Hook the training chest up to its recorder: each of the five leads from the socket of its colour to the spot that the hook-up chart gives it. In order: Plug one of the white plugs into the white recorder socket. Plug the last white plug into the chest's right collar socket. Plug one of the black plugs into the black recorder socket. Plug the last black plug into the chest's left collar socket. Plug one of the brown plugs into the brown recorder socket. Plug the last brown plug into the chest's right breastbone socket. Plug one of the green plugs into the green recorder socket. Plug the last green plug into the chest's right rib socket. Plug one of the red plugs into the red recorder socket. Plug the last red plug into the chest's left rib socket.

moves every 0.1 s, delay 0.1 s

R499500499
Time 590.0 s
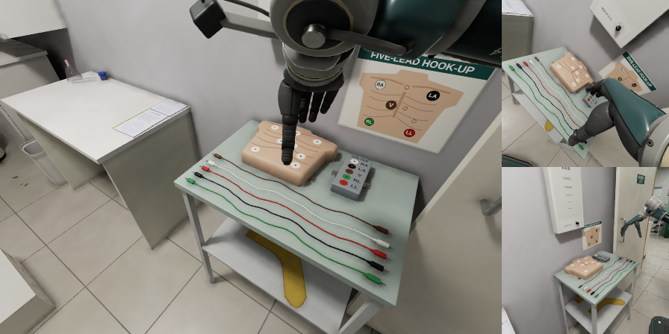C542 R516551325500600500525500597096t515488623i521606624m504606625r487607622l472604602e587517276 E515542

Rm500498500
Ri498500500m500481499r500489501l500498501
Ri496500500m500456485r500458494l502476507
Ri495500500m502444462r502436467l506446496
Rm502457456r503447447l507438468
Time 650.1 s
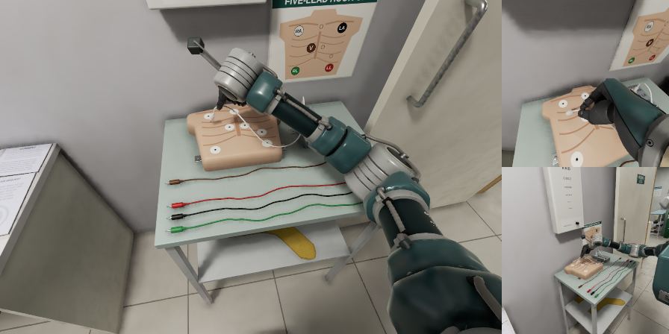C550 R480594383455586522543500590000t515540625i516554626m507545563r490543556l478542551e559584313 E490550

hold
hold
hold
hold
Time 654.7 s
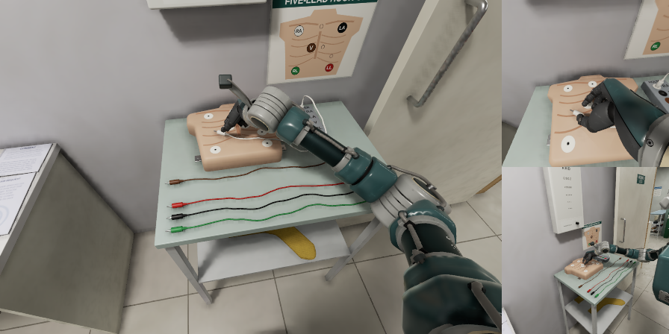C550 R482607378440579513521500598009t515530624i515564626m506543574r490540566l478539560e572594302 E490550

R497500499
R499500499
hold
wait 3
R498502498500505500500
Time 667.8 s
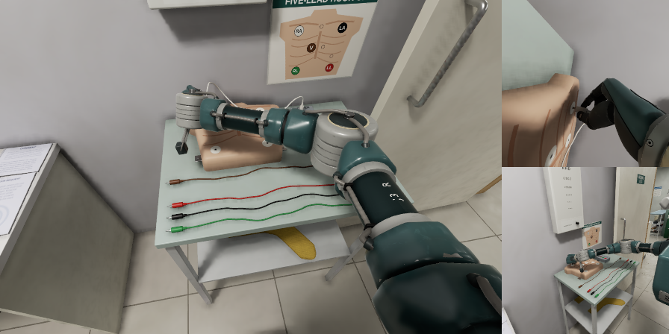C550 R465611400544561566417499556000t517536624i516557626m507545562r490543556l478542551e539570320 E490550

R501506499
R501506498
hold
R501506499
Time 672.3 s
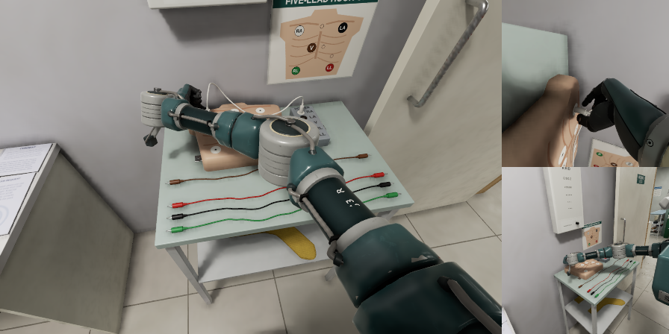C550 R464611399567561542449498586009t515530624i515564626m507544570r490540564l478539558e514570316 E490550

R505460479500501500500e518481508
R524461472500503500500m500500502
R543473471499504500500m500500502
R555489472499505501500m500500502
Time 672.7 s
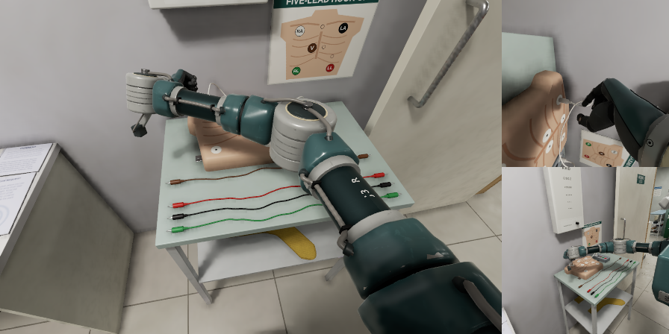C550 R468594390568561540450498587008t515530624i515563626m506543572r490540566l478539559e528562320 E490550

R561500474499506501500e560505502
R562503474499506500500e558503498
R561503474499506500500
R561503474499507500500
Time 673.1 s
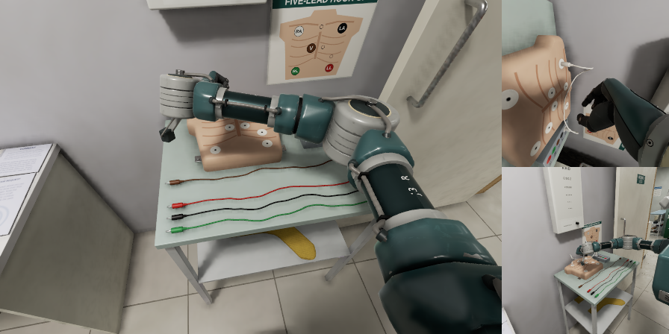C550 R490594380569563536455498589008t515530624i515563626m506543574r490540566l478539559e547564320 E490550

R561503475499507501500
R561504475499506501500e554501482
R561506475499506500500
R560506475499506500500
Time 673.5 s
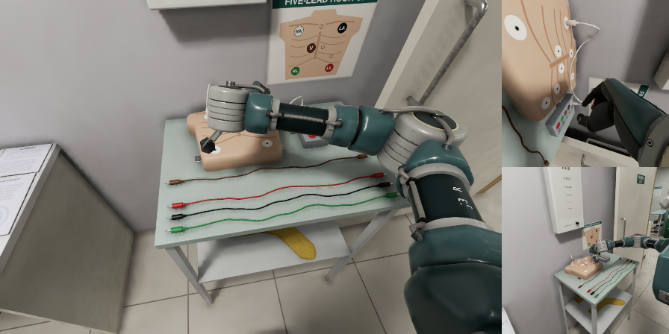C550 R515595370571564530463498593008t515530624i515563626m506543574r490540566l478539559e570565314 E490550

R560508475499506500500
R559509475499506501500
R559511475499506501500e547495461
R558512475499506500500
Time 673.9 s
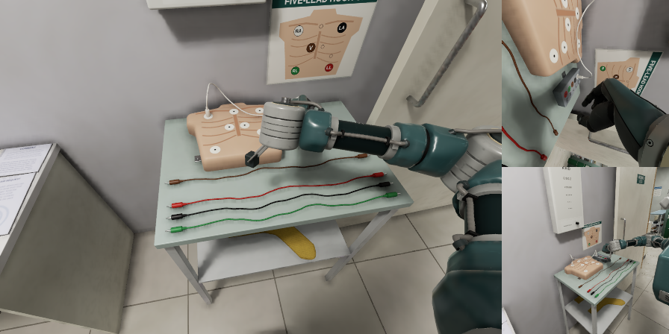C550 R540598359572565523471499596008t515530624i515563626m506543574r490540566l478539559e592566302 E490550

R558513476499506500500
R557515476499506501500
R556519476499505501500
R553523477499504501500
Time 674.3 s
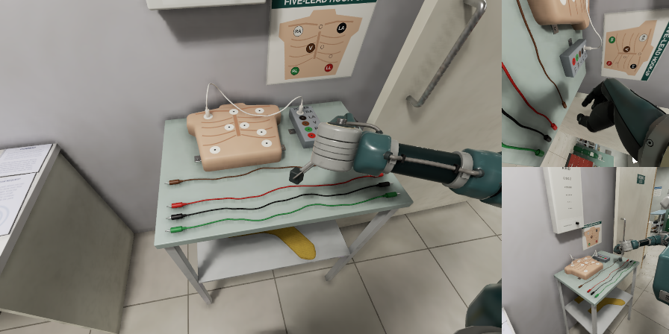C550 R565604349573566516479499598008t515530624i515563626m506543574r490540566l478539559e609563283 E490550

R544523481
R533521485500501500500
R522516490
R513511494
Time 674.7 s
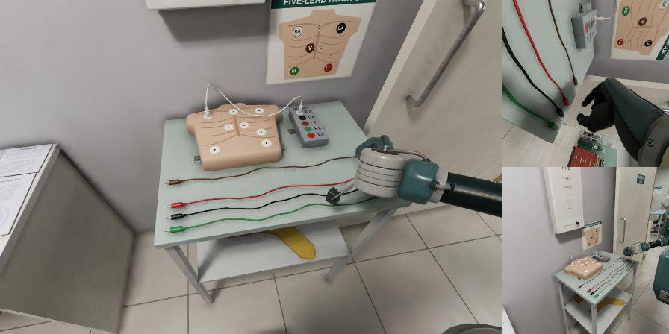C549 R584614341573567513482500598008t515530624i515563626m506543574r490540566l478539559e618558265 E490550

R506506496
R502502498
hold
hold
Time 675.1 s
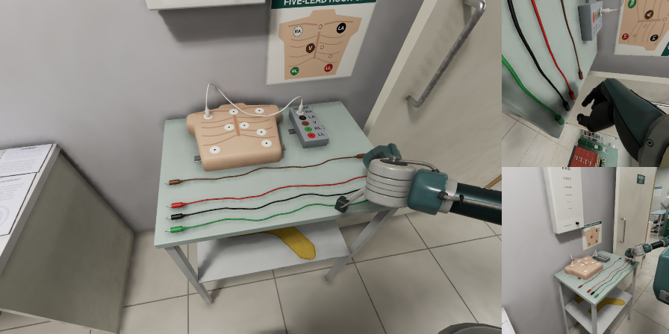C550 R588617340573567513482500598008t515530624i515563626m506543574r490540566l478539559e620557261 E490550

hold
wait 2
R500506499
R500512500500501500500
R500515500
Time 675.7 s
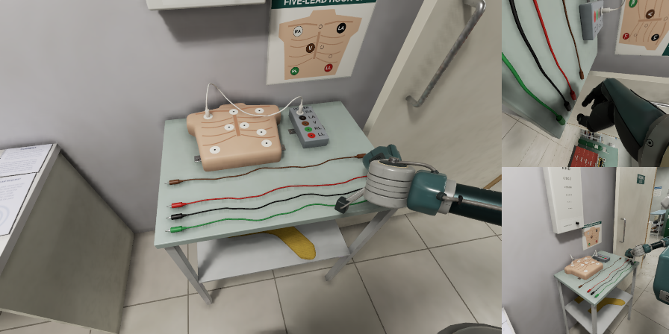C550 R589619340573567513483500598008t515530624i515563626m506543574r490540566l478539559e620558262 E490550

R500514500
R500514500
R500514499
R500512499
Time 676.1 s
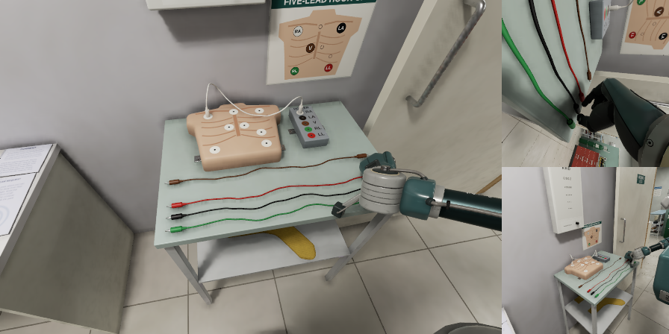C550 R589625340573567512483500599008t515530624i515563626m506543574r490540566l478539559e619560264 E490550

R499507499t500502500i500496500
R499504499t501504500i501494500
Ri501494500
R499504498t500504500i501492499
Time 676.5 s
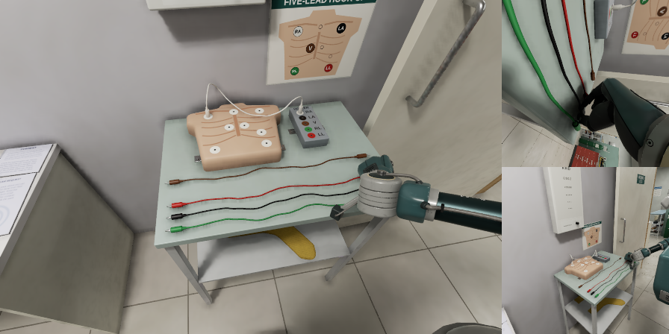C549 R589627341574567513483499599005t515533624i515561626m506543574r490540566l478539559e619561265 E490550

Rt500504500i501491499
Rt500504500i501491499
Rt500502499i501493498
Rt501506498i502490496m500500499r500500498l501500499
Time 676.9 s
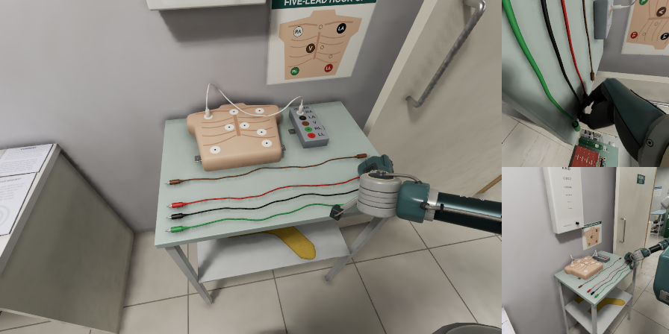C549 R589627341574566513483499599002t515535625i515559627m506543574r490540566l478539559e619561265 E490550

Rt502510496i503486494m500500497r500500497l501500497
Ri503484494
Rt501510497m500500497r500500497
R500503497m500500497r500500497l501500498
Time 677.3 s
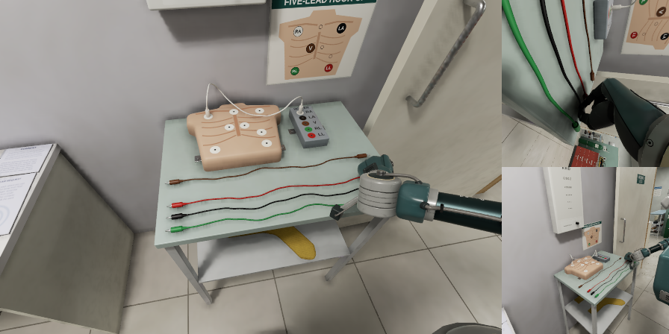C549 R589627341574566513483499599000t515536624i516559626m506543571r490540563l479539557e619561265 E490550

R499501498m500500497l501501498
R498496500m500500497r500500497l500501498
R495488503m500500497r500500497l500500498
R493479507500501501500t501509497i502488496m500500497l500500498
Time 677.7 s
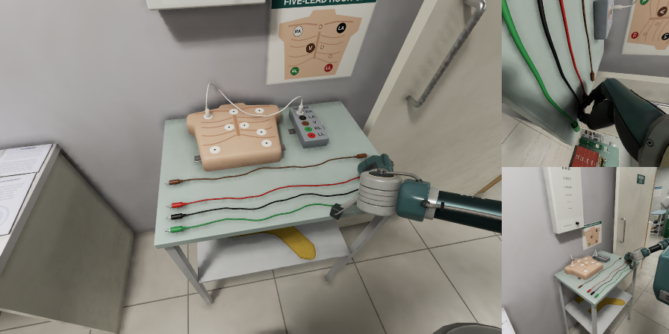C550 R589626341573567512483500599000t515535624i516557626m506544568r490540560l479540555e618561265 E490550

R488473514502503505500t500505499i501492498m500500497r500501498l500500498
R485470520505506510500i500493498m500501498l500501499
R483473524507509517500m500501500r499502500
R482478525508512522500t501507498i501494498m500500501l500500501e495497513
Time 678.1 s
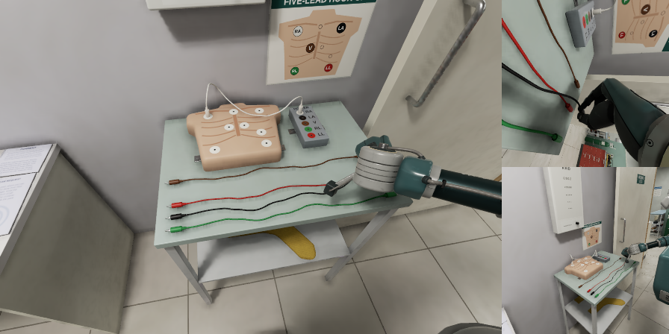C550 R582615349564576511492492599002t515534625i516557626m506544565r490541558l479541552e617560269 E490550

R482483525509513523500e495497513
R482486526509513523500
R482490526509513524500
R481491527510513524500
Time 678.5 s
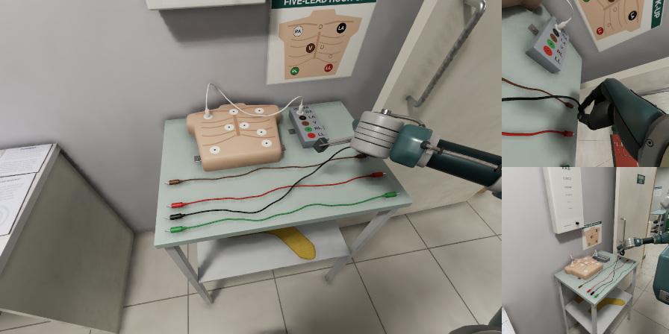C550 R575610359541591512513482598002t515534624i516557626m506544566r490542559l478540553e615560273 E490550

R481492526510513524500
R481492526509513524500i501493498m500500501r500500501
R481492526509513524500i501494498
R481493525510513524500
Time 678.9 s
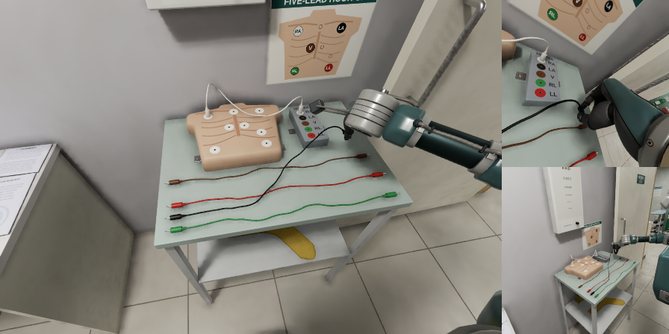C550 R566607371510598520538478590002t515534624i516557626m506544566r490541559l478540553e611562279 E490550

R481493525510513524500
R481493525509513523500
R480494525509513523500e490506513
R480496526510513524500
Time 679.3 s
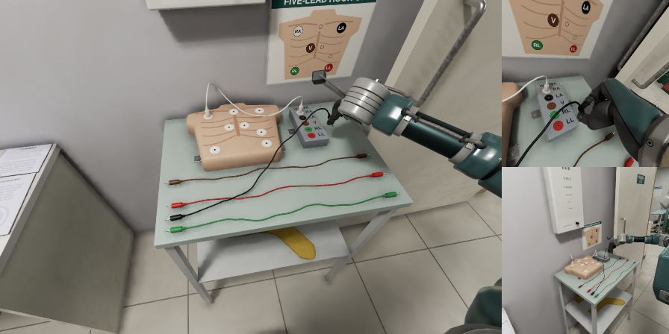C550 R557605383482592534561484577002t515534624i516558626m506544567r490541559l478540554e607566284 E490550

R479498527510513524500
R478503528509512522500
R478510526506509516500
R481516522503505509500
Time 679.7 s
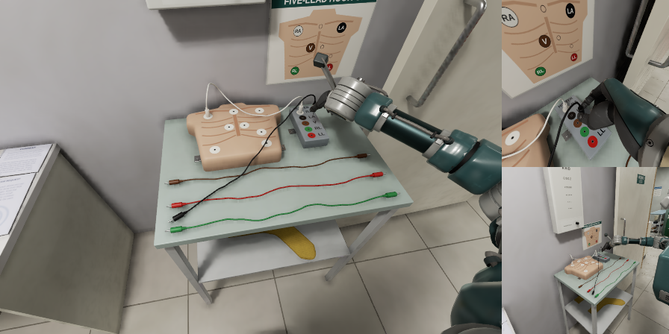C550 R548605395461577550577497564002t515534624i516558626m506544567r490541559l478540554e602571291 E490550

R487515515
R493512507
R497507502
R498503500
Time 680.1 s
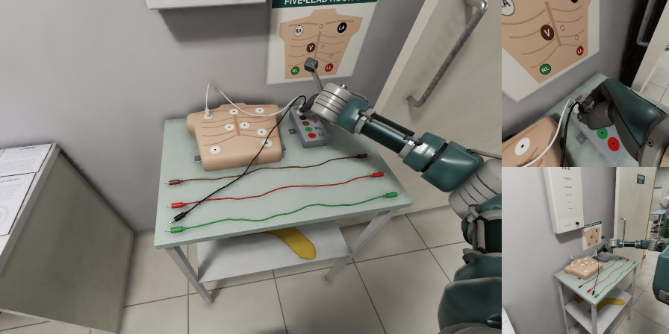C550 R543611401459575552579500562002t515534624i516558626m506544567r490541559l478540554e595576295 E490550

hold
hold
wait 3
R502501500498500501500
R504504501496500502500
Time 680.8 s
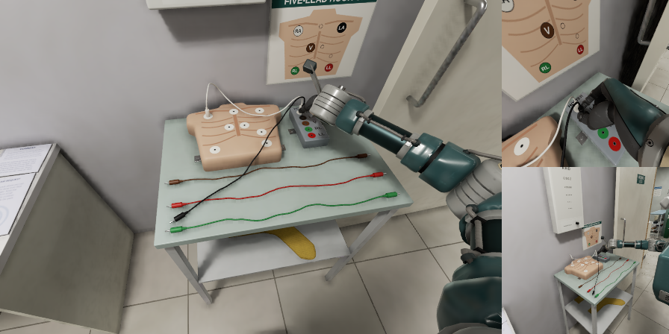C550 R543611402459575552579500562002t515534624i516558626m506544567r490541559l478540554e595576296 E490550

R503504500496500501500
R501504499
R500503499
R499504499
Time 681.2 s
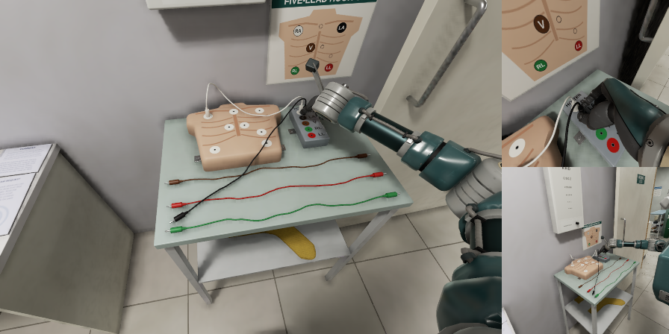C550 R544613402458576549579504561002t515534624i516558626m506544567r490541559l478540554e594576296 E490550

hold
R499501499
hold
hold
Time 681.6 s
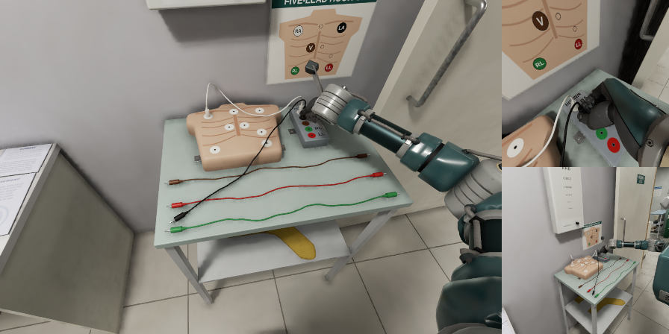C550 R544614402458576549579504562002t515534624i516558626m506544567r490541559l478540554e594577296 E490550

hold
Rt501508498i501493498
Rt501509497i501492498m500500499r500501499
Rt501510497i501491498m500500498r500501498l500501499
Rt501511497i501489497m500500497l500501498
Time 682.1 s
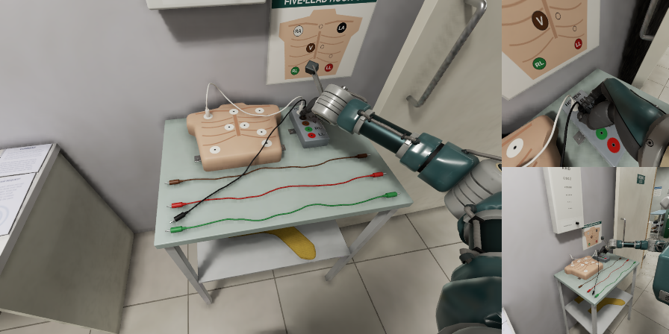C550 R544614402458576549579504561002t516535624i516558626m506544567r490542559l478540554e594577296 E490550

Rt501511497i502488496r500501498
Rt501514495i502485494m500501498r500501498
R499502499t502516494i503484494
R499504499t502517494
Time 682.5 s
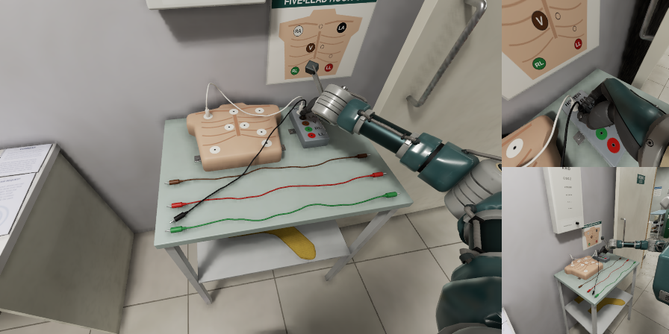C550 R544614402458576549579504561001t516535624i516557626m506544564r490543557l478541552e594577296 E490550

R499505498m500500499
R498506498t501516494l500501499
R498506499
R498506499e499499501
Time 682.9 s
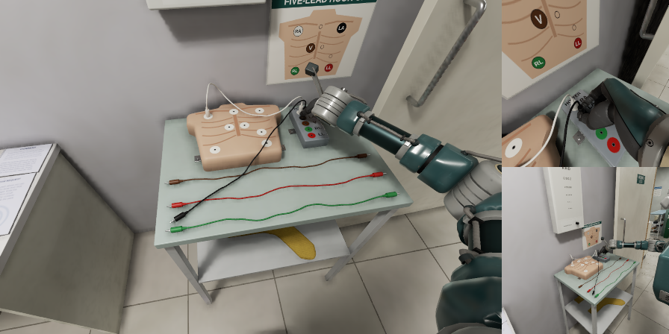C550 R544615402458576549579504561001t516535624i517557626m506545563r490543556l478542551e594577296 E490550

R499504499
hold
hold
hold
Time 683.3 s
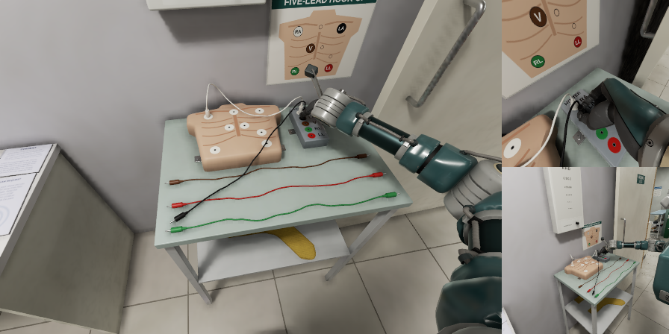C550 R544616402458576549579504561001t516535624i517557626m506545563r490543556l478542551e594577296 E490550

hold
R499501499t500508497i501492497
R499498499t499500500i500499500
R499498499t500499500i500501500
Rt500499500i500502500
Rt501498500i500502500
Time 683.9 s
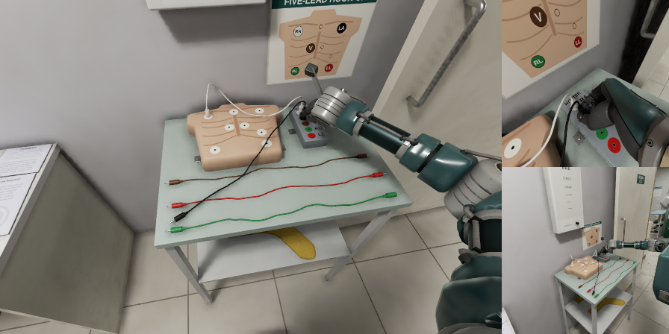C550 R544616402458576549579504561003t516534624i517559627m506545563r490543556l478542551e594577296 E490550

Rt501498500i500502500
Rt500495500i499505499m500499504r500498503l501498503
Rt499497500i499504499r500499503l500499503
Rt499499500i499503499m500499508r500498507l500499504
Rt499501500i499500500m500500505l501498504
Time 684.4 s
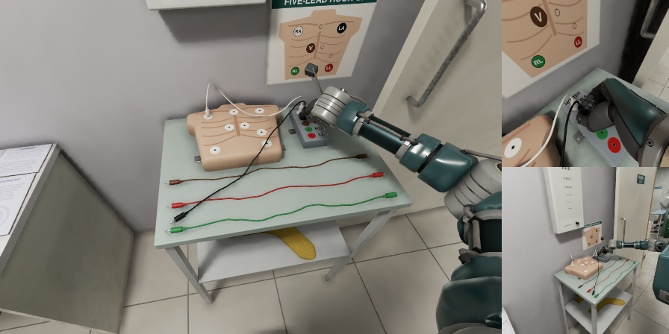C550 R544616402458576549579504561009t516530624i516563626m506544566r490542558l478541553e594577296 E490550

Rm500500504r500500504l501498504
Rm500500502r500500502l501499504
Rm500500502r500500502l500500502
R498498499m500500502l500500502
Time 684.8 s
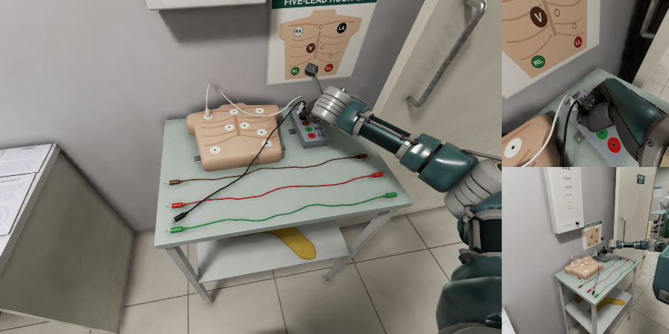C550 R544616402458576549579504561008t515530624i515564626m507544571r490541564l479539558e594577296 E490550

R498497499m500500502
R497496500m500500502r500499501
R497496500
hold
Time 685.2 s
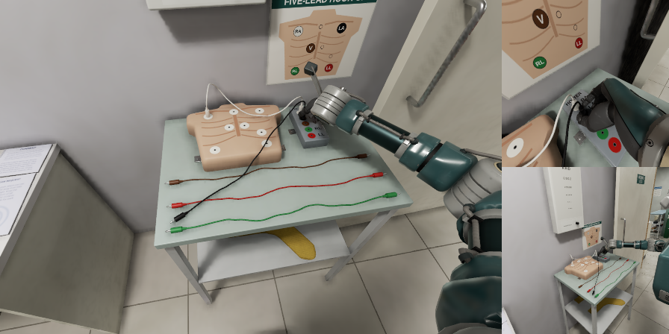C550 R544615402458576549579504562008t515530624i515563626m507543574r490540566l478539559e594576296 E490550

hold
Rt499502500i500496500
Rt500504500i501494500
Rt500504500i501494500
Rt500504500i501494500
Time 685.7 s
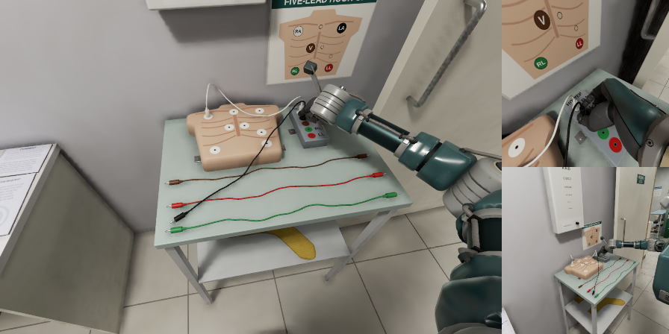C550 R544615402458576549579504561005t515532624i515561626m507544574r490540566l478539559e594576297 E490550

Rt500500499i500497499
Rt501513496i502485494m500500499r500500499l501500499
Rt503525489i505474487m500500497r500500497l501500497
Rt505534484i507468482
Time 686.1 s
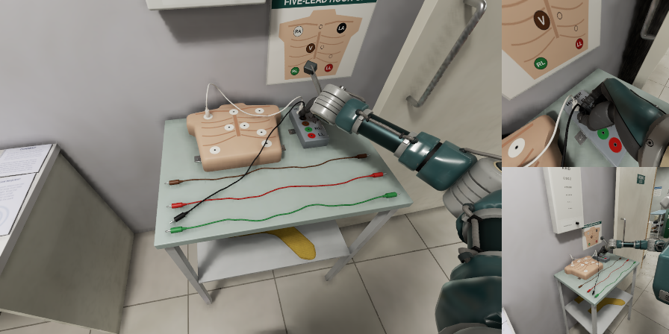C550 R544615402458576549579504561002t515533624i516557626m507544574r490540566l479539559e594576297 E490550

Rm500500497r500500497
Rm500500497r500500497l501500497
Rt505532485m500500497
Rm500500497r500500497
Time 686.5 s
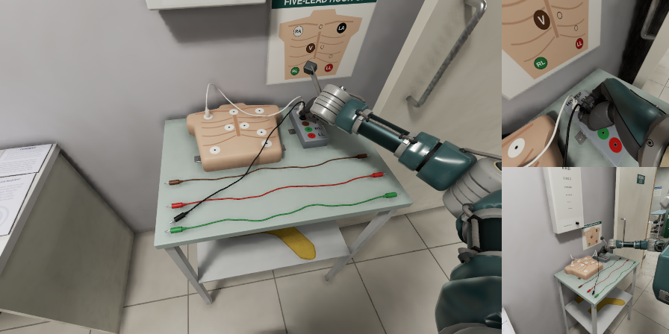C550 R544615402458576549579504561000t515535623i516556625m507544570r490540561l479539555e594576296 E490550

Rm500500497r500500497l500500498
hold
Rm500500497r500501498l500501498
hold
Rm500500497r500501499l500501499
hold
Rm500501498r499501499l500501499
hold
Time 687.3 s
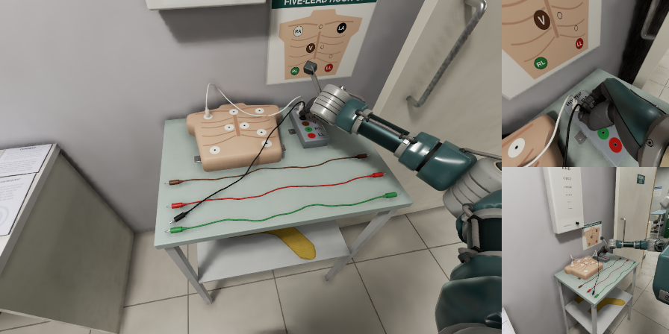C550 R544615402458576549579504561000t515535624i516556625m507544563r490541557l479541552e594576296 E490550

hold
R500501498r500501499l500501499
R501503498
R501505498500499500500
R500508499500496500500
R500510499500493500500
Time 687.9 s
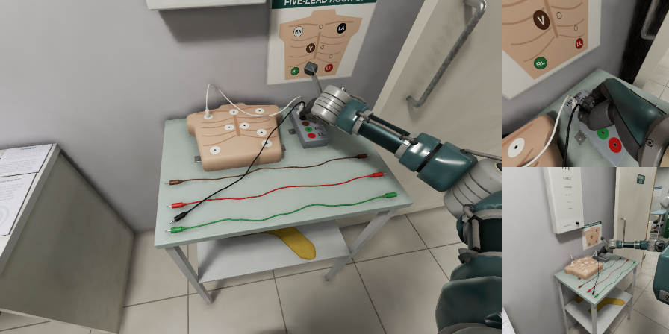C550 R544615403457576549578504562001t515535624i516556625m507545563r490542556l478542551e594577296 E490550

R501512498499490500500
R501513498498487500500
R500513499498485499500
R500513499499485499500
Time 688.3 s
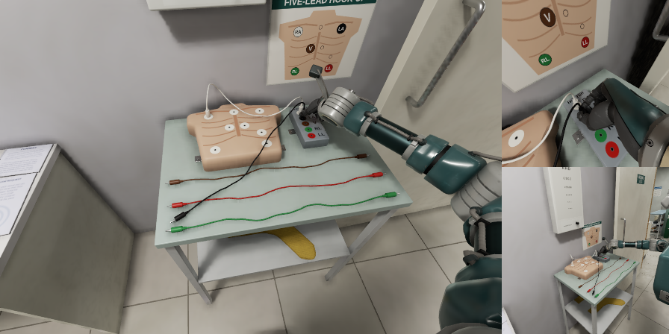C549 R544616403450575543569504572001t517535624i516556625m507545563r490542556l478542551e596576295 E490550

R500514499499486499500
R500513499498487499500
R499509499499489499500
R498509498499493499500
